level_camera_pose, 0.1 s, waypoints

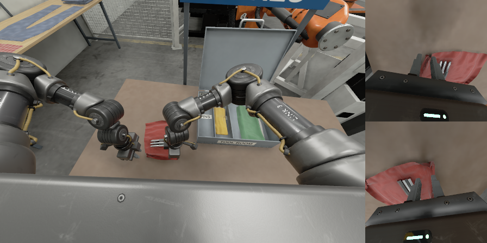R -52 618 204, -15 99 -1, 5 0 -100, 26. L -219 600 190, 10 99 -1, 9 0 100, 23. Base. Head 2 58. Camera 1492, 0 85 53, 100 0 0
R487654301485599499505500400026 L445650298510599499509500600023 B500500500 E500500

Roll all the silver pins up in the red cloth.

R489657295485599499501499400020 L454657297513599498516500599023 E501500
